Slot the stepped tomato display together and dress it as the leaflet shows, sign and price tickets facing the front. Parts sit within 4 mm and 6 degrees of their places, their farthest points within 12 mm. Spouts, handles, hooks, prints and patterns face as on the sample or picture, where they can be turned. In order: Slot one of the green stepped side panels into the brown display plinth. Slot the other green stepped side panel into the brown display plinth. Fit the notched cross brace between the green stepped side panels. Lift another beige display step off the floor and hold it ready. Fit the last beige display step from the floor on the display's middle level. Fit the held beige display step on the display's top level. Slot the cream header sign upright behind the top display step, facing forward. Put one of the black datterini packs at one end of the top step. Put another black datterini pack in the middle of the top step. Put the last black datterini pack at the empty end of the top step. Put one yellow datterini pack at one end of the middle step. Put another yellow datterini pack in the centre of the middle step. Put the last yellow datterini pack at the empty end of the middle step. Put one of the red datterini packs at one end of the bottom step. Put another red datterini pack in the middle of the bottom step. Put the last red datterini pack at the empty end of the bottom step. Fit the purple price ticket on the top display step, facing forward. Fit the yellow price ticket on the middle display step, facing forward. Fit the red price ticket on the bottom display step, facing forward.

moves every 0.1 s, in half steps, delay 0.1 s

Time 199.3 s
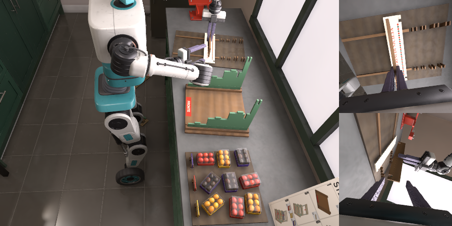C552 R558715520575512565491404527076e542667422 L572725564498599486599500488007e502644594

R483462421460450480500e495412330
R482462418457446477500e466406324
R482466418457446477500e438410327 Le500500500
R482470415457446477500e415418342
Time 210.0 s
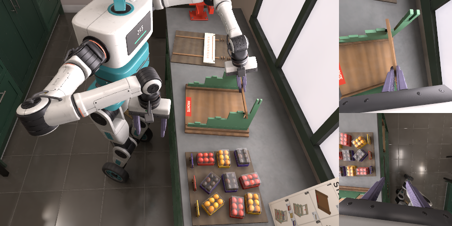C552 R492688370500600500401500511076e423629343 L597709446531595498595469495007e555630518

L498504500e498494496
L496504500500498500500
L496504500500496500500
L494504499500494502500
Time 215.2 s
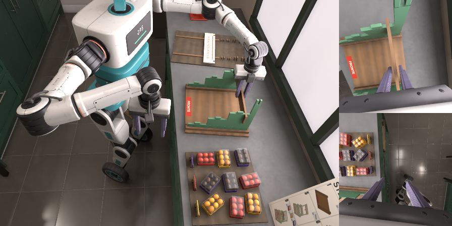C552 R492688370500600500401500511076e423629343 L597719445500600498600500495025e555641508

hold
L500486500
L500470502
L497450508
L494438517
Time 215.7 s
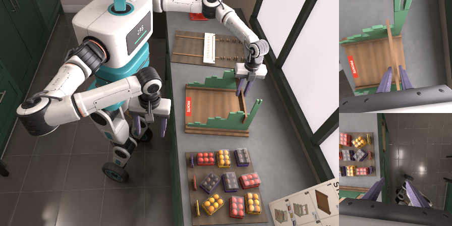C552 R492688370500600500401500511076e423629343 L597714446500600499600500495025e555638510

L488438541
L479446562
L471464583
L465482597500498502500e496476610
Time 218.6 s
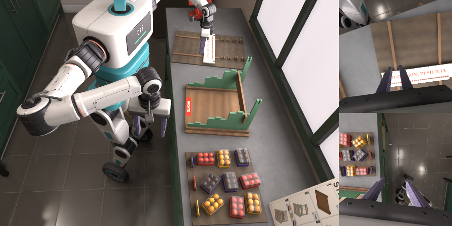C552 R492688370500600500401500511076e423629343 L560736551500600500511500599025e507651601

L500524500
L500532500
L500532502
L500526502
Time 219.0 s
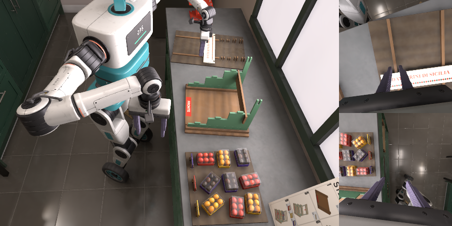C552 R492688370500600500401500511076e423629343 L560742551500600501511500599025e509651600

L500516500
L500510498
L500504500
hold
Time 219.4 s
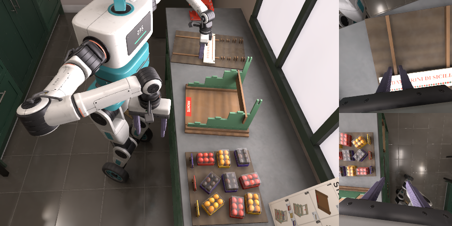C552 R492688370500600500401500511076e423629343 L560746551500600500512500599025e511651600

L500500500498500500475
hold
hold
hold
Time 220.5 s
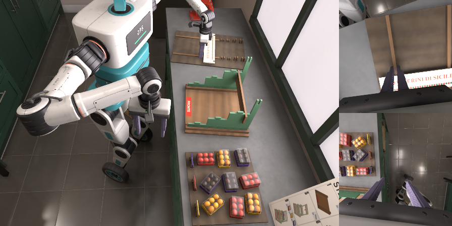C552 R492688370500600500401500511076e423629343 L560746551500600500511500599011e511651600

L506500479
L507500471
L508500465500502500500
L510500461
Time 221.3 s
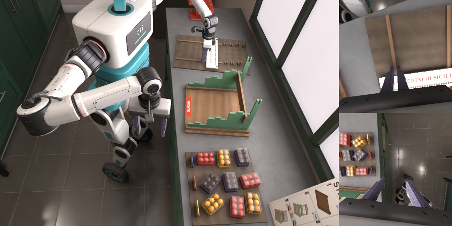C552 R492688370500600500401500511076e423629343 L564746537500600500511500599011e525648592

L509500471
L507500477
L504500484
L503500490
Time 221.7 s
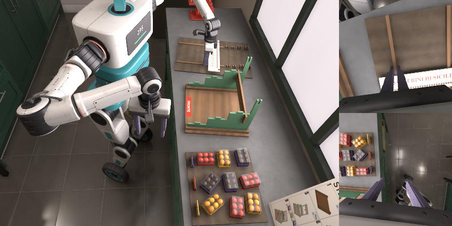C552 R492688370500600500401500511076e423629343 L566746531500600500511500599011e529647589

L502500496500502500515
hold
hold
hold
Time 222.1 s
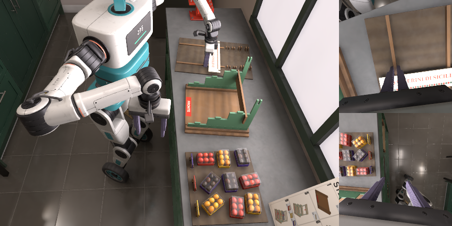C552 R492688370500600500401500511076e423629343 L566746531500600500512500599026e530647588

hold
hold
hold
L500492500
L500482500
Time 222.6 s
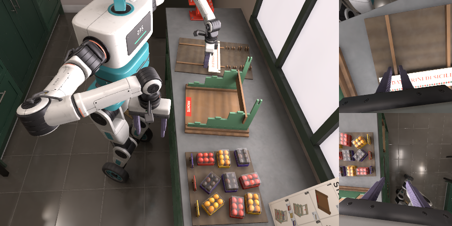C552 R492688370500600500401500511076e423629343 L566745531500600500512500599026e529647589

L500466500
L500454500
L498450500
L498454500
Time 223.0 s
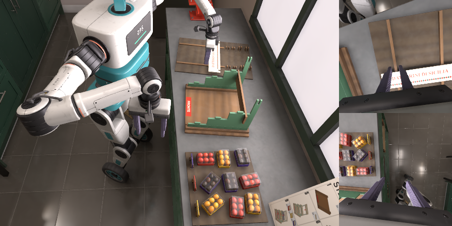C552 R492688370500600500401500511076e423629343 L566736531500600500512500599026e527646591

L500466500
L500480500
L500492500
hold
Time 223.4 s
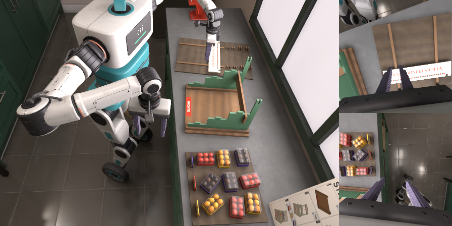C552 R492688370500600500401500511076e423629343 L566731531500600500512500599026e525646592

hold
B497500500
B490500500
B479500500
B467500500
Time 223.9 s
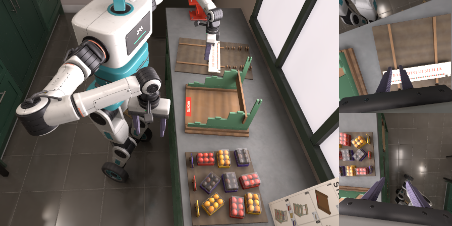C552 R490689371499600500401499511076e419629345 L564731532500600500512500599026e521646593

B457500500
B449500500
B443500500
B438500500
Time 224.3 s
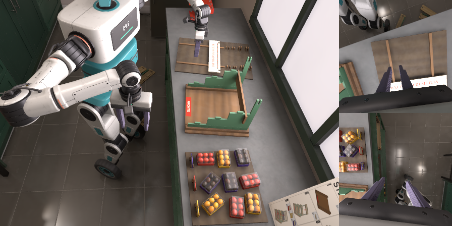C552 R471688379499600500401499511076e399629354 L545731540500600500512500599026e501646602

L500498500 B436500500
B436500499
B438500499
B442500500
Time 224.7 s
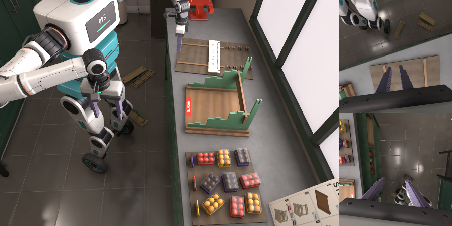C552 R445688391500600500401500511076e372629365 L519731551500600500512500599026e476646614

B447500500
B454500500
B464500500
B474500500
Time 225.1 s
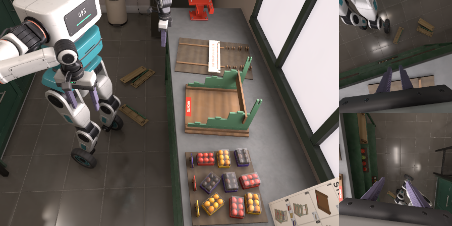C552 R424688400500600500401500511076e353629374 L498730561500600500512500599026e456646622

B485500500
hold
hold
L498514504500502500505 B500500500
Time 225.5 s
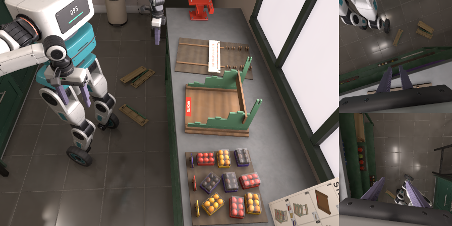C552 R419688402500600500401500511076e350629375 L493730563500600500512500599026e453646624

L491532509500504500500
L480556518500506500500
L477580524500510500500
L471600529500512500500
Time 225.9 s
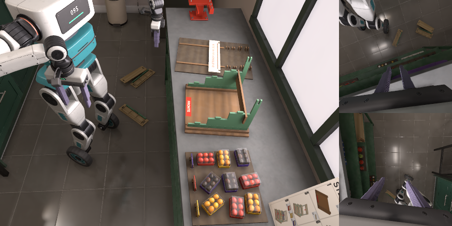C552 R419688402500600500401500511076e350629375 L490740566500600500516500599031e451648625

L466608533500514500500
L460610534500516500500
L456608536498518498500
L448604539498518498500e496524500
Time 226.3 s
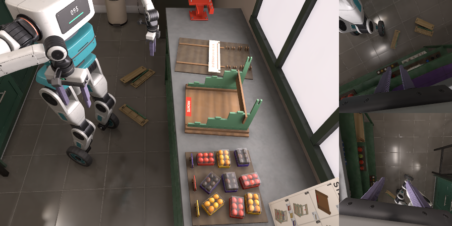C552 R419688402500600500401500511076e350629375 L482764573499600501528500596031e452652624

L441598540500520500500e498530498
L437596542500522500500e500532496
L433594541500524500500e503536492
L431594543500524500500
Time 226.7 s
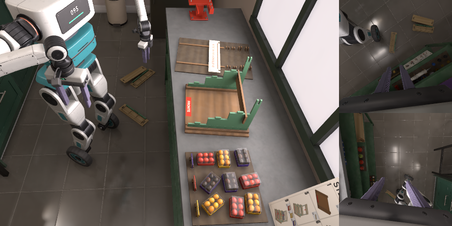C552 R419689402500600500401500511076e350629375 L469787582500600500543500590031e452660623

L433594543500524500500
L433594541500522500500
L438594536500518500500e490568483
L446596531500514500500e476578483
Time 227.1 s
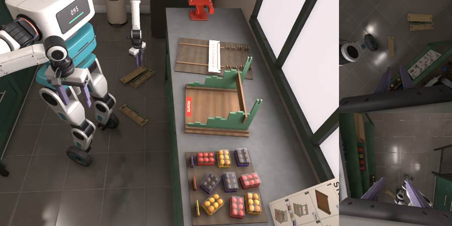C552 R419688402500600500401500511076e350629375 L454808591499600500558500581031e453673618

L453596527500510500500e466582482
L460596520e456584479
L464592516e450582477
L472574513e454566477
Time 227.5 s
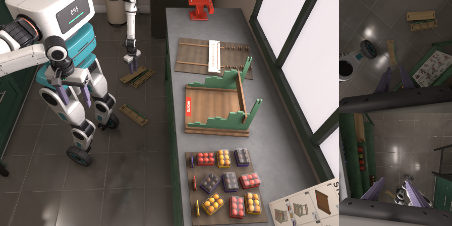C552 R419688402500600500401500511076e350629375 L444830596499600500563501578031e444691613

L481552510
L489530507
L498514502
L500504502
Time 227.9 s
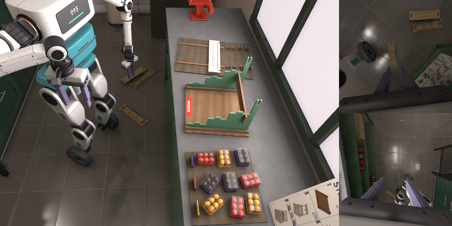C552 R419688402500600500401500511076e350629375 L441840598499600500563500578031e440698610

hold
hold
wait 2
R500504500 L500504500
R500510500e500510500 L500510500e494510503
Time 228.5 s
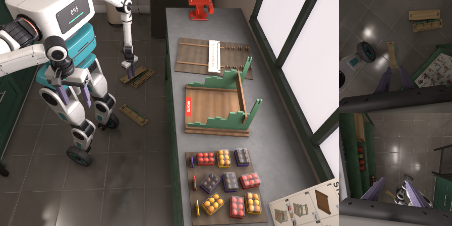C552 R419689402500600500401500511076e350629375 L441840598500600500563500578031e439699610

R500516500e500520500 L500516498e493518505
R500522500e500526500 L500522500e498524504
R500530500e500530500 L500530500e500530502
R500538500e498536500 L500536500e500536502
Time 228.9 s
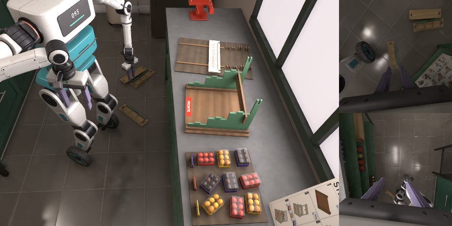C552 R419694402500600500401500511076e350635375 L440846598499600500563500578031e438704610

R500542500e500540500 L500542500e500542498
R500546500e500542500 L500548500e499546494
R500550500e498544500 L502550498e499548492
R500546500e498544500 L502546500e500544496
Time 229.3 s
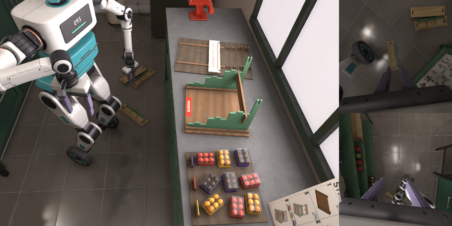C552 R419703402500600500401500511076e350642375 L440855598499600500563500578031e438712609

R500544500e500544500 L500544500e500542498
R500540500e500542500 L498540500e500540500
R500540500e500540500 L500540500e500540500
R500540500e500540500 L502540500e500540500
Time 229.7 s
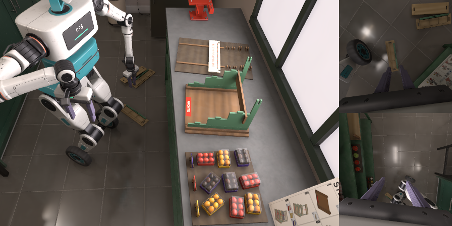C552 R419714402500600500401499511076e350653375 L440865598499600500563500578031e438724609

R500538500e500540500 L500538500e500538502
R500540500e500540500 L500540500e500540500
R500538500e500540500 L500540500e500540502
R500540500e500540500 L500540498e500540502
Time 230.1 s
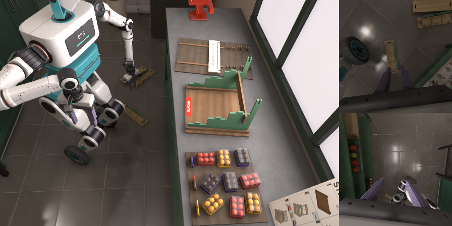C552 R419723402500600500401499511076e350663375 L441875598499600500563500578031e438733609

R500540500e500540500 L500540502e500540502
R500542500e500542500 L500542500e500542500
R500540500e500542500 L500540500e500540502
R500542500e500542500 L500542500e500542500
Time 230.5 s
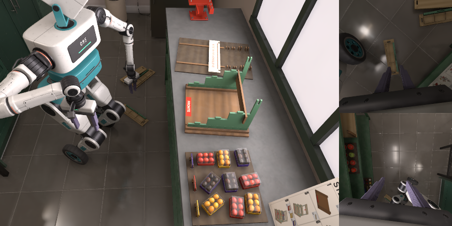C552 R419732402500600500401500511076e350672375 L441884598499600500563500578031e438742609

R500542500e500542500 L500542502e500542500
R500544500e500542500 L500542498e500542498
R500542500e500540500 L500540500e500540500
R500538502e500540500 L500538500e500540502
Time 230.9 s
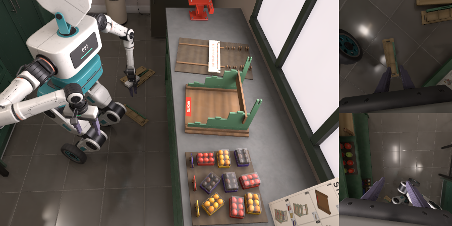C552 R419742402499600500401499511076e349681375 L441893598499600500563500578031e438751609

R500540502e500540500 L500540500e500540500
R500540500e500540500 L500540500e500540500
R500540498e500540500 L500542500e500542500
R500542500e500542500 L500542500e500542500
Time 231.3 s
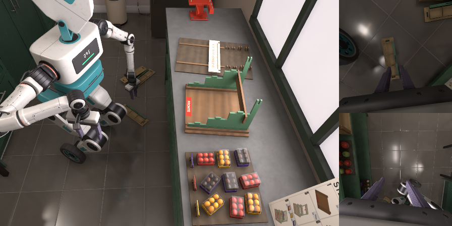C552 R419750402500600500401500511076e350690375 L441902598499600500563500578031e438760609

R500542500e500542500 L500542500e500542500
R500540500e500542500 L500540500e500542500
R500540500e500540500 L500540500e500540500
R500540500e500540500 L500538500e500538502
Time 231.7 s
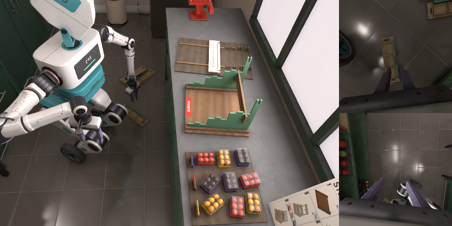C552 R419760402500600500401499511076e350699375 L441911598499600500563500578031e438770609

R500540500e500540500 L500540500e500540500
R500540500e500540500 L500540500e500540500
R500538500e500540500 L500540498e500540502
R500540500e500542500 L500540500e500540502
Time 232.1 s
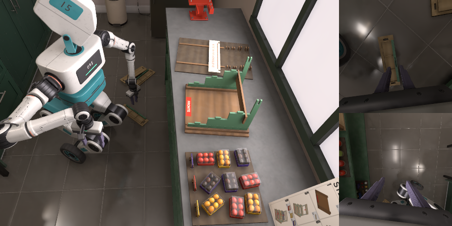C552 R419769402500600500401500511076e350708375 L441920598500600500563500578031e438778609

R500542500e500542500 L500542502e500542500
R500540500e500540500 L500540500e500540500
R500536500e500538500 L500536498e500536504
R500530500e500536500 L500530500e501530510
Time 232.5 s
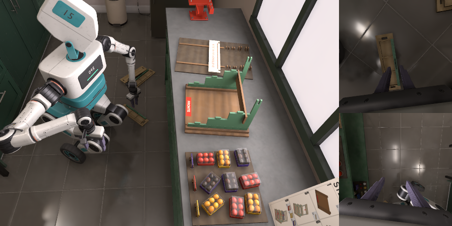C552 R419777402500600500401500511076e350717375 L441929598499600500563500578031e438787609

R500522500e500528500 L500522502e501524508
R500514500e500516500 L500514502e502514502
Re500508500 L500508500e500508498
R500504500 Le500504498
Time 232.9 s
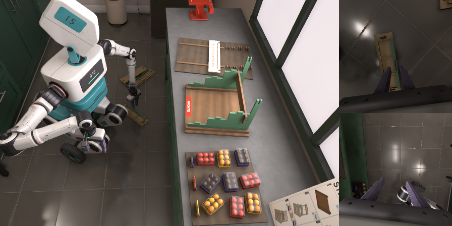C552 R419781402500600500401500511076e350721375 L440932598499600500563500578031e439790611

hold
hold
hold
L500512498
L502528496
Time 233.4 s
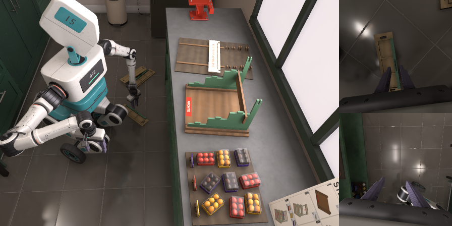C552 R419781402500600500401500511076e350722375 L441933598500600500563500578031e438792610

L502548496
L502560496
L500556498500498498500
L502546502
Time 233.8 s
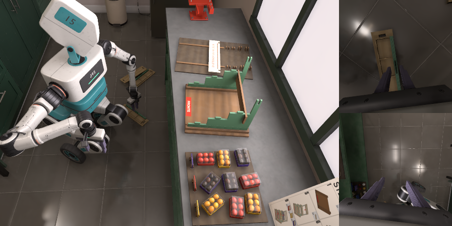C552 R419781402500600500401500511076e350722375 L441944597500600500563501578031e438802596

L504534502
L510522497
L504512498502502500500
hold
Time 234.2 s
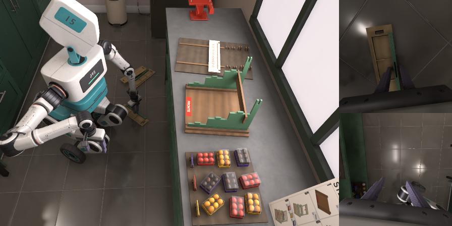C552 R419781402500600500401500511076e350722375 L442950597500600500562500578031e435809584

hold
hold
L500500502500500500469
hold
hold
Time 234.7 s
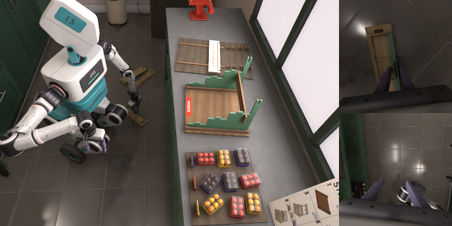C552 R419781402500600500401500511076e350722375 L442950597500600500562500578030e435809583

hold
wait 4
R500498500
R500494500e500492500 L500494500e496494502
R500486500e500484500 L500486500e496486502
